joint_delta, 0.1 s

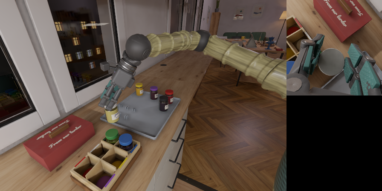R joints 110 43 85 112 82 66 46, 782 -54 1104, 52 26 -81, 46 -89 1, 49. Torso joints 581. Base. Camera 486 338 1363, 31 -83 -46, -94 -32 -4

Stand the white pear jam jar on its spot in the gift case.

R503447503487491506541485 B500500500
